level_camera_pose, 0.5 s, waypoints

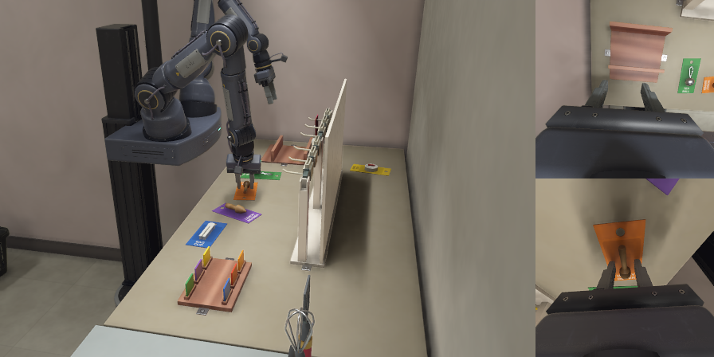R -79 689 1533, 1 94 34, -100 -1 5, 33. L 16 495 1948, 25 97 -6, -21 0 -98, 59. Base. Camera 717, 0 40 92, 100 0 0
R480672633501594534400499505033 L504624737525597494479500402059 B500500500

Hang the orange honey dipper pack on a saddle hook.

R480675633502594534400500505025
